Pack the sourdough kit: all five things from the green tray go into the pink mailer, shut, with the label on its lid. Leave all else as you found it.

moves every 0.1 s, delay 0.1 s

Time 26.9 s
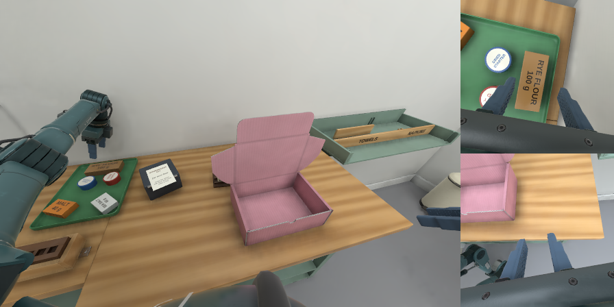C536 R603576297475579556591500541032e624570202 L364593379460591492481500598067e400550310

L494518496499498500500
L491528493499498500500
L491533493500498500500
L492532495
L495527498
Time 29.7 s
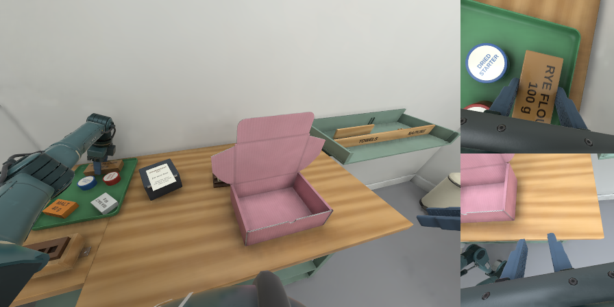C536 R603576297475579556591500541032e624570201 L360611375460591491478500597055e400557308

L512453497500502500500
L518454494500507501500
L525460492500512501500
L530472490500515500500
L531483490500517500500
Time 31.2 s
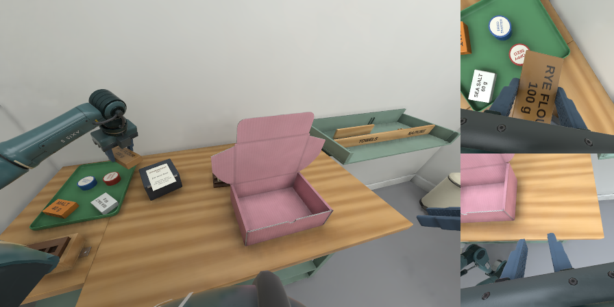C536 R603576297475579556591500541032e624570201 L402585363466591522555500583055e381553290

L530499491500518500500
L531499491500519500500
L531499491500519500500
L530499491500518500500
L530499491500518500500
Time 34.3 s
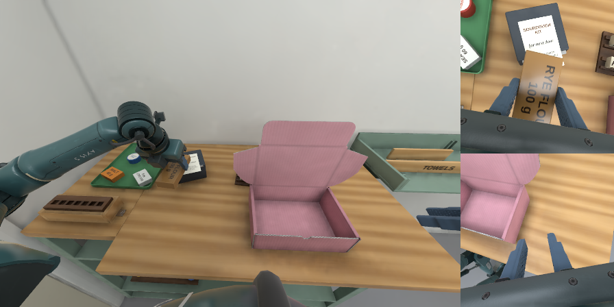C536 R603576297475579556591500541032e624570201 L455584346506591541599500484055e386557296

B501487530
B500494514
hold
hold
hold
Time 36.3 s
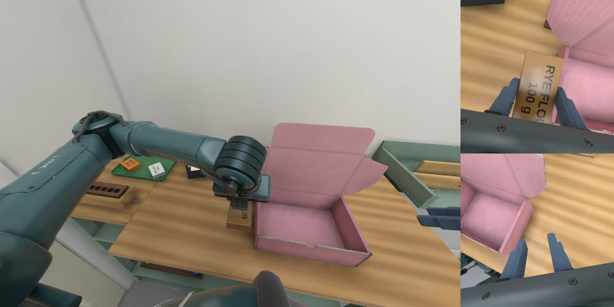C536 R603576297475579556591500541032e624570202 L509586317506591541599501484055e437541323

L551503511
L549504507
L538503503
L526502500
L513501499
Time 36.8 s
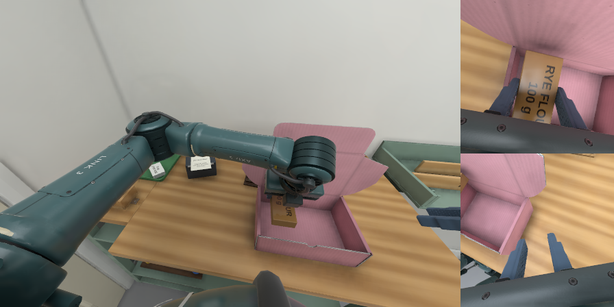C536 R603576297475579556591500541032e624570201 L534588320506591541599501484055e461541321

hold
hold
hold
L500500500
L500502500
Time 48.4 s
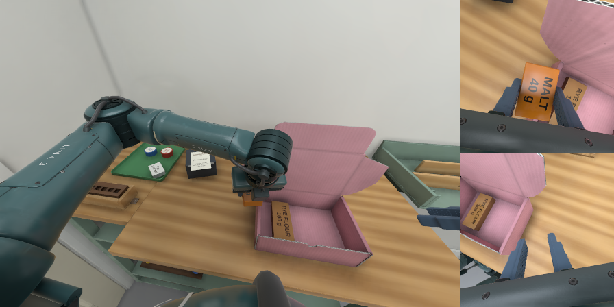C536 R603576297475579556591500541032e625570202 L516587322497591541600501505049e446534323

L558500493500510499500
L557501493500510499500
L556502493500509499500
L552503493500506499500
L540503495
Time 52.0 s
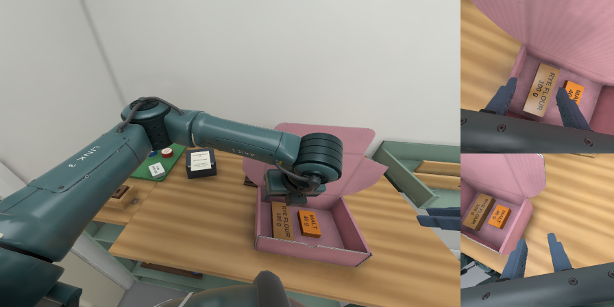C536 R603577297475579556591500541032e624571202 L529586320500591541600500500062e460534321

L445500514499490500500
L446501515499491501507
L447502517500491501500
L447502519500491500500
L447502521500491500500
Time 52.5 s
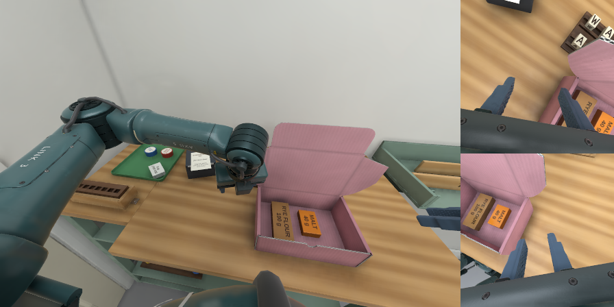C536 R603577297475579556591500541032e624571202 L503586327494592540599500515069e433534322

L449501523500491500500
L450502525500491501500
L451502526500491501500e459500481
L452502526500491500500e462499479
L452502527500491500500
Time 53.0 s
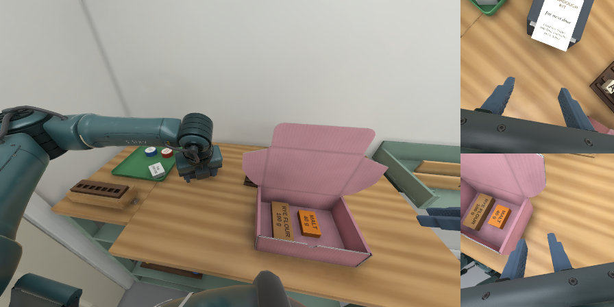C536 R604577297475579556591500541032e624571201 L476588339488592538595500531069e407536314

L451502528500491500500
L452502528500492500500
L452502527500492500500
L451502527500491500500
L452502527500491500500
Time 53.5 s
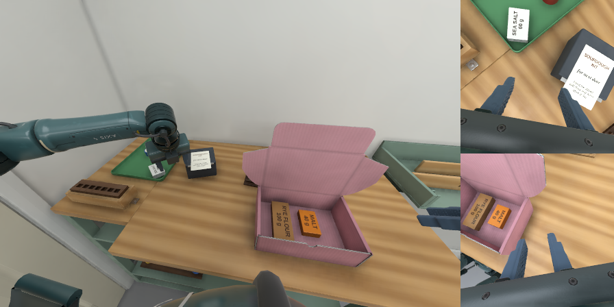C536 R603576297475579556591500541032e624570202 L447589355482592535588500547069e391538303

L453503528500492500500e488498487
L457507528500493500500e492499491
L462511527501494500500
L473514522
L483512516
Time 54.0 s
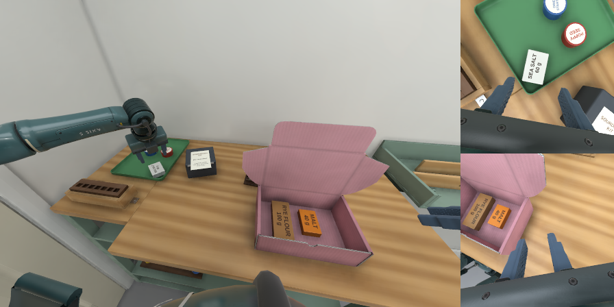C536 R603576297475579556591500541032e625570202 L426591368478592532581500558069e385538297

L493507508500500501500
hold
hold
hold
L498508502500500500497
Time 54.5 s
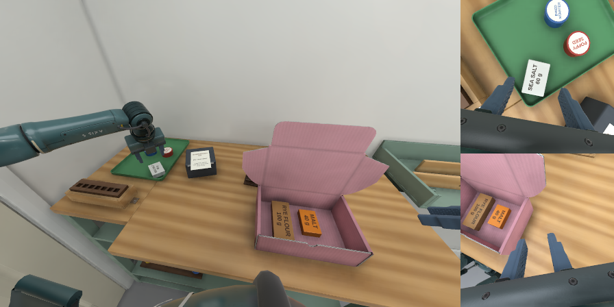C536 R603576297475579556591500541032e625570202 L421594372477592532581500559069e386539297

L496518505
L495527507
L494532507
L495530505
L497525503
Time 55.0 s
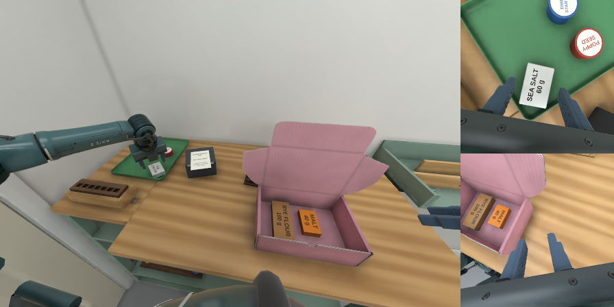C536 R603576297475579556591500541032e625570202 L419605375477592531581500559066e387542299

L499519502
L500514501
L500508500
hold
hold
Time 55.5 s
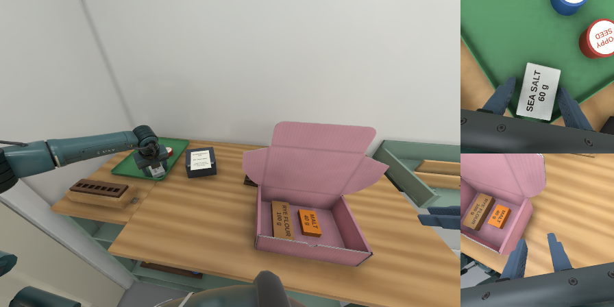C536 R603576297475579556591500541032e625570202 L418614376477592532581500559066e388546299

L500499500500500500497
hold
L500500500500500499497
hold
L500500500500500500497
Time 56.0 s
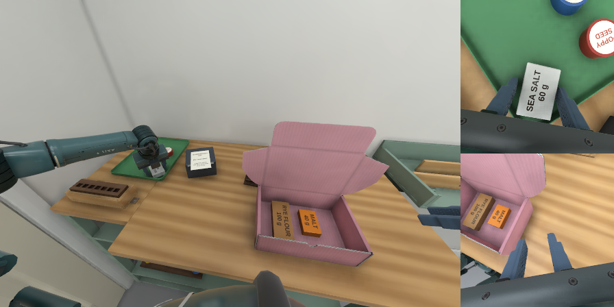C536 R603576297475579556591500541032e625570202 L418614376478592532581500558060e387546299

hold
L501500500500500500497
hold
L500500500500500500497
hold
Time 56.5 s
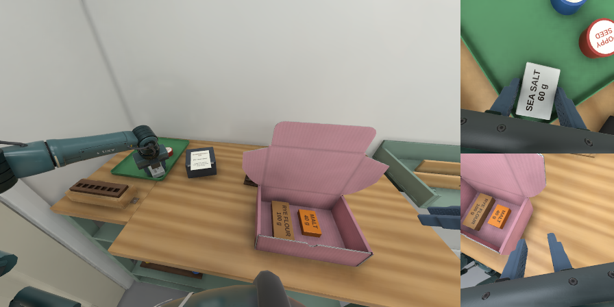C536 R603576297475579556591500541032e625570202 L419614376477592532581500559051e387546299

L500500500500500500497
hold
L500500500500500500497
hold
L500500500500500500497
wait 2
L502488499
L504475498
L508461496e498484499
L511453494e498483499
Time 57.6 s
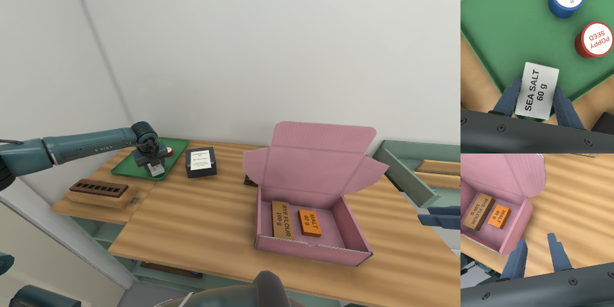C536 R603576297475579556591500541032e625570202 L419609375477592532581500558049e387544299

L518453488500502500500e498484497
L524460480500504501500
L532471472500506501500
L537484466500508500500
L540494462499509500500
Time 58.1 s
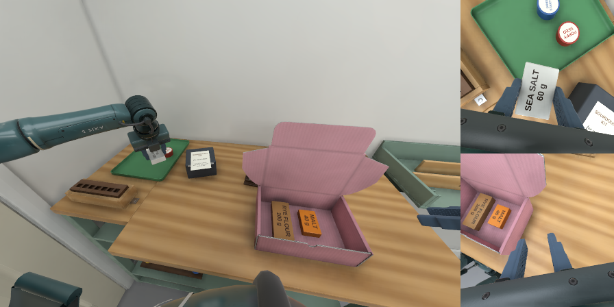C536 R603576297475579556591500541032e625570202 L428589369478592533583500555049e386537298

L540497462499509500500
L542499462500509500500
L542500463500509500500
L544500464499509500500e517496517
L545500467499509500500e524494521
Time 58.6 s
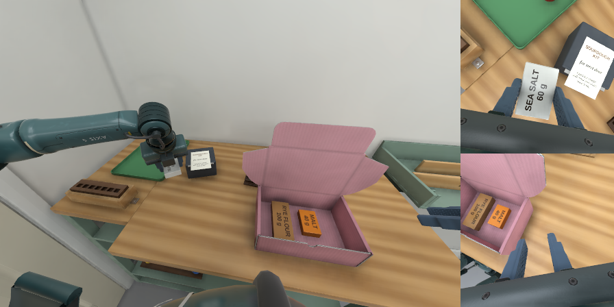C536 R603576297475579556591500541032e625570202 L452586347484592537592500540049e390537302

L546500470500509500500e529494523
L549500472500509500500
L551500476499509500500
L552500479499510499500
L553501482499510499500
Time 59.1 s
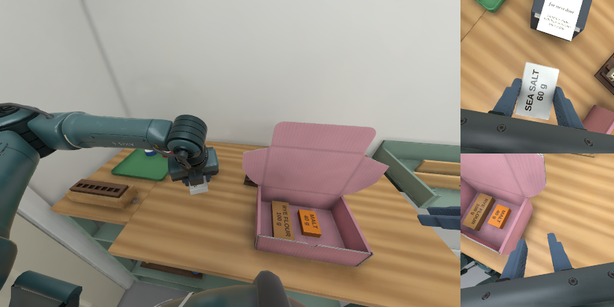C536 R603576297475579556591500541032e625570202 L477586331490592538597500524049e407534314

L553500485500509500500
L555500489500509500500
L555501491500508500500e551497510
L555501492500508499500e552497505
L555501492500509499500e551498501
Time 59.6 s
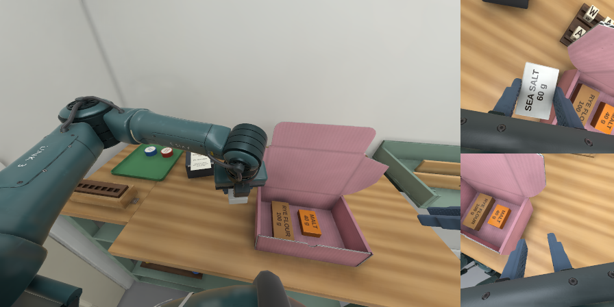C536 R603576297475579556591500541032e624570202 L503586324496592539600500509049e435534323

L556501492500509499500
L556500493500509500500
L555500493500509500500
L555501493500508499500
L553502493500507499500
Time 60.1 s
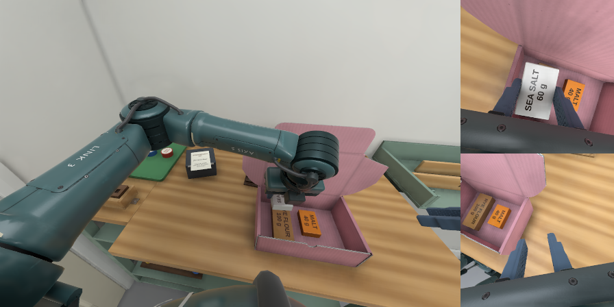C536 R603576297475579556591500541032e624570202 L533587320502592539600501493049e462534321

L549503494500505499500
L538503495
L525503497
L513501499
hold
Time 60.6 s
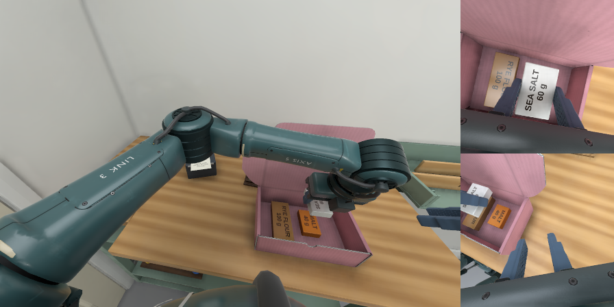C536 R603576297475579556591500541032e624570202 L557589316506592538599500485049e482535313

hold
hold
hold
L500510501500501500500
L500521501
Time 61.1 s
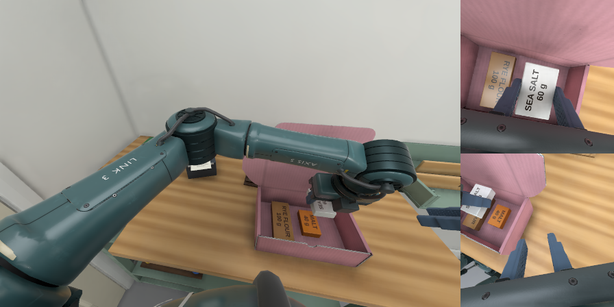C536 R603576297475579556591500541032e624570202 L559589316506592538599500485049e482536313

L499531500
L500534500501500500500
L500532500
L500525500
L500518500
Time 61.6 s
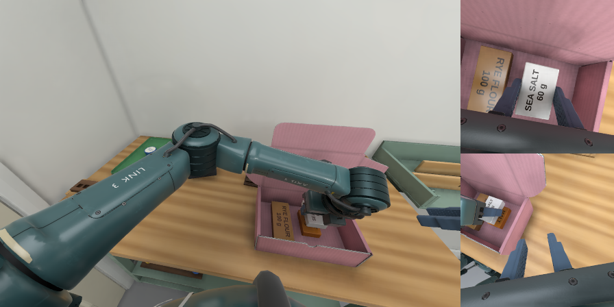C536 R603576297475579556591500541032e624570202 L559604316506592539599500484049e483543313

L500513500500500500513
L500507500
L500502500
hold
hold
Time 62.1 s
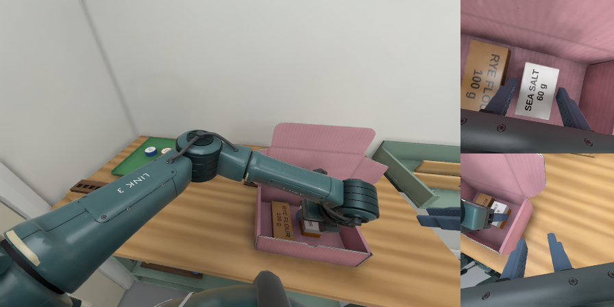C536 R603576297475579556591500541032e624570202 L559610316506592539599500484062e483546312

hold
L500488499
L499474499
L496460498
L491454498
L476460501
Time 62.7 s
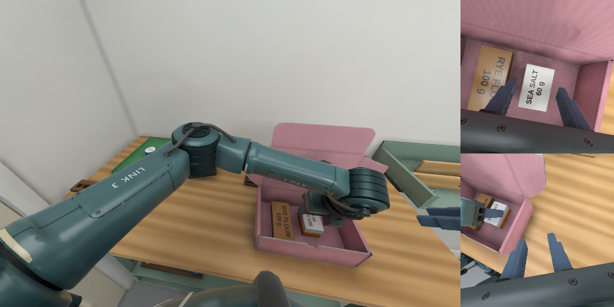C536 R603576297475579556591500541032e624570202 L559602316506592539599500484062e482541313

L460472505500499500500
L449485508
L445494509501498500500
L443499509
L444500509500498501500
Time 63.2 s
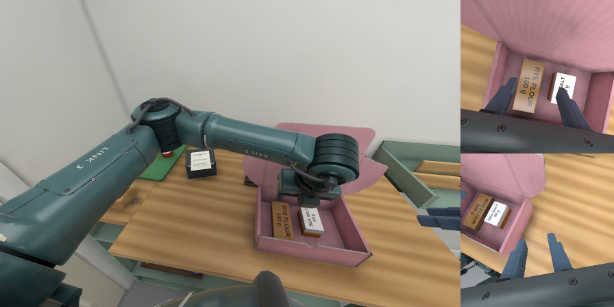C536 R603576297475579556591500541032e624571202 L538586319507591540599499485062e463534321

L444501511500498501500
L444501513501498501500
L445501515
L447500518500498500513e441500491
L448501522500498500500e441500486
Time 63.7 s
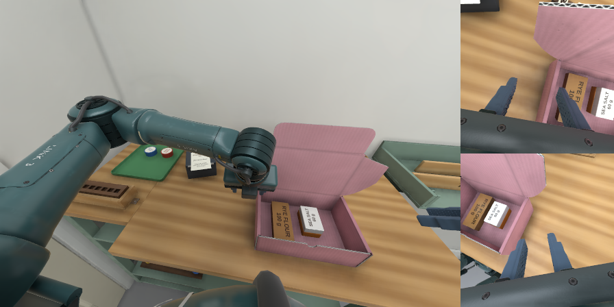C536 R603576297475579556591500541032e624571202 L511586324505591541599500488062e433534322

L449501525501498500500e446502482
L452501528501498501500e449502479
L453501531
L455502534501498500500
L457501537
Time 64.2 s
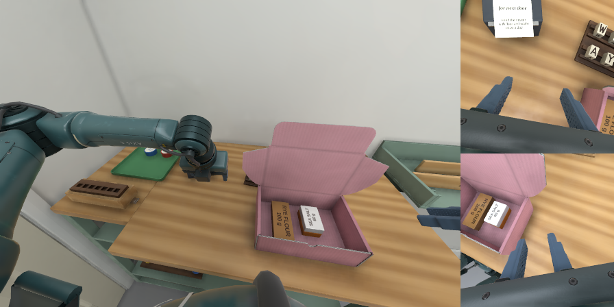C536 R603576297475579556591500541032e625570202 L482586339504591542600500491075e405534313

L458502538501498500500
L460501539e478500482
L459502539501498500500
L459502540
L459502540501498500500
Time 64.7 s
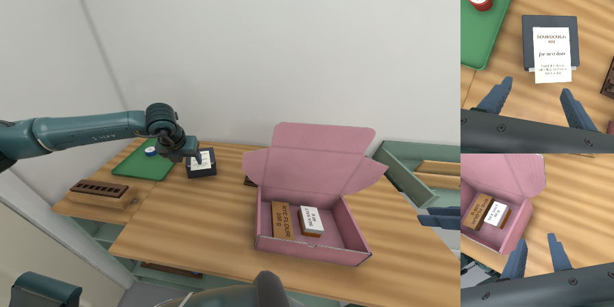C536 R603576297475579556591500541032e624570202 L459587359503590543600500494075e390537302

L460501539
L460502538501499500500
L460502539501498500500
L459502540502498500500
L461502539
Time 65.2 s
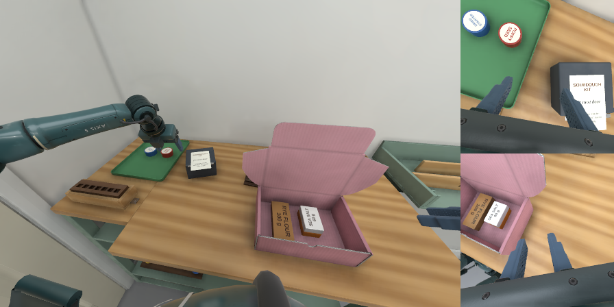C536 R603576297475579556591500541032e624570202 L437589380502590544600500497075e387539299

L465506540501499500500e511501511
L472511539501498500500e516500515
L483514532e516504515
L494513521
L500508510
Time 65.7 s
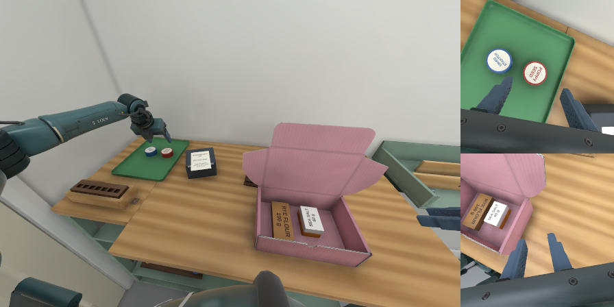C536 R603577297475579556591500541032e624570201 L421593399501589545600500499075e393541305

hold
hold
hold
L501508504
L500518507
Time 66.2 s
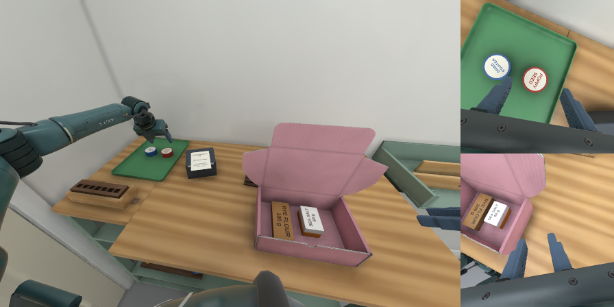C536 R603576297475579556591500541032e624570202 L421595402501589545600500499075e395542306

L500529510
L500533511
L501531508
L500525505
L499519502
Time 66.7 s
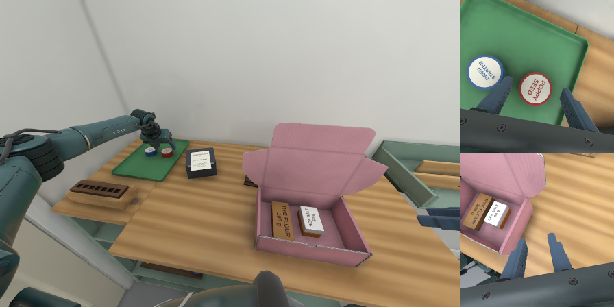C536 R603576297475579556591500541032e624570201 L421609406501589545600500499075e401548310

L500515501
L500508500
hold
hold
L500500500500500500497
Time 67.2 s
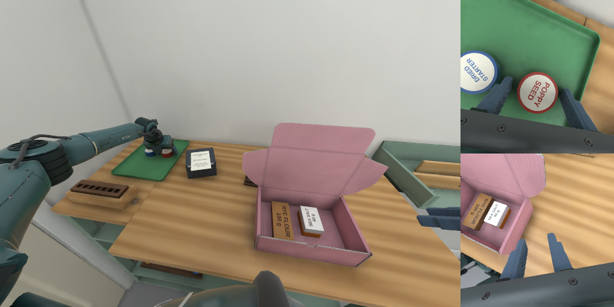C536 R603576297475579556591500541032e624570202 L421615407501589545600500499075e402551311

L500500500
L500500500500500500497
L500500500500500500497
L500500500500500500497
L500500500500500500497
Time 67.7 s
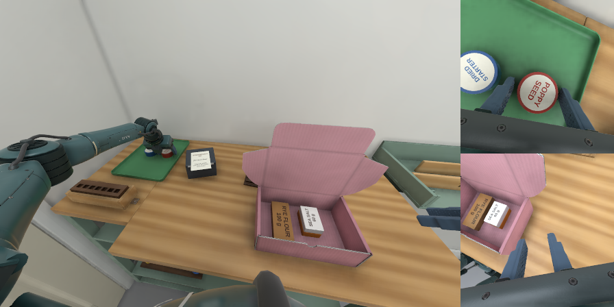C536 R603576297475579556591500541032e624570202 L421615407501589545600500499068e402551311

L500500500500500500497
L500500500500500500497
L500500500500500500497
L500500500500500500497
L500500500500500500497
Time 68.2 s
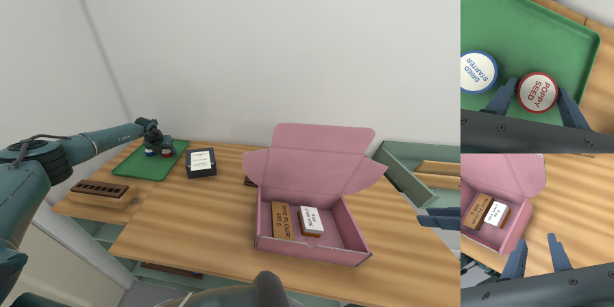C536 R603576297475579556591500541032e624570202 L421615407501589545600500499062e402551311

L500500500500500500497
L500500500500500500497
L500500500500500500497
L500500500500500500497
hold
L500500500500500500497
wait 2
L502488498
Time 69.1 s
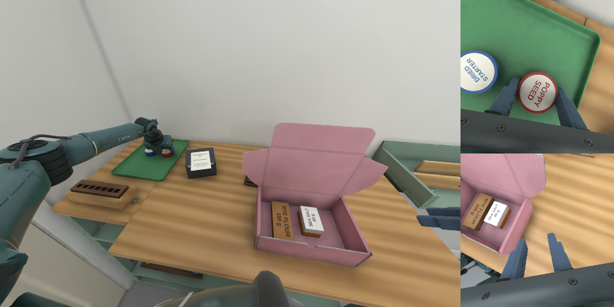C536 R603576297475579556591500541032e624570202 L421616407501589545600500499055e402551311

L504475497
L506462496
L509455493
L514452486
L520457479500501500500
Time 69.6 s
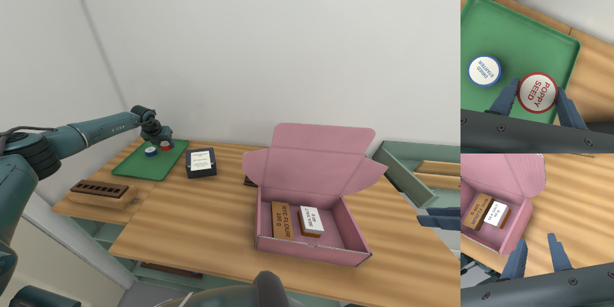C536 R603576297475579556591500541032e624570202 L423604406501589545600500499055e399544309

L527469471
L533482464499502500500e489488491
L535493461
L536498459500502500500
L536501458500502500500
